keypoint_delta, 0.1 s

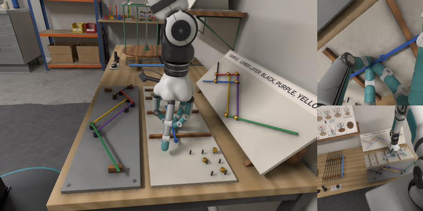R 48 303 435, 0 100 0, 99 0 11, 5, tips 0 -10 146, 108 -35 134, 7 8 146, -7 8 146, -106 -34 135. Camera 320, 2 49 87, 100 -4 0

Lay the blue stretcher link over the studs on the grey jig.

R500500500505500501495500499t500502499i494502504m498499499r502498498l505502503
